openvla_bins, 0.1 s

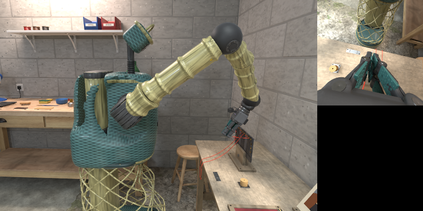R 393 159 1152, -50 83 24, 11 -22 97, 3. Base. Camera 1326, 0 -98 -22

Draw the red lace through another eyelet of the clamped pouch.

116 127 132 128 131 129 0 128 128 128
